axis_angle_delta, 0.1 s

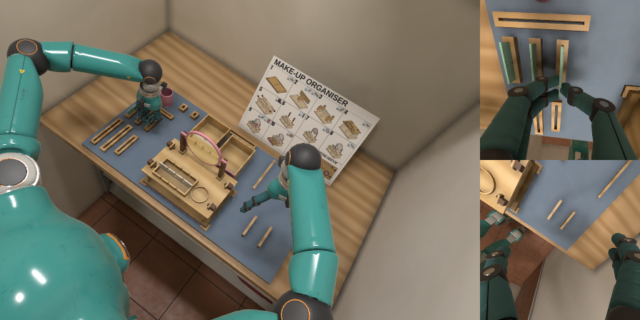R 539 -159 245, -1 -2 -100, 83 -56 0, 126, tips 0 -81 142, 12 80 143, -12 79 144. L 498 385 70, -3 8 -100, 26 -96 -8, 0, tips 0 7 144, 12 -6 146, -12 -6 146. Base. Camera 136 -274 1020, 46 30 -84, 74 -64 17

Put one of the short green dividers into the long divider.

right position: 0.0 0.0 0.0; thumb: 0.0 0.0 0.0; middle: 0.0 0.1 0.0
left position: -0.1 -0.2 2.5; rotation: 0.32 0.94 0.08 0.1; gripper: 0.0; thumb: 0.0 -2.6 -1.8; index: 0.0 2.3 -1.2; middle: 0.0 2.3 -1.3
base: 0.0 0.0 0.0
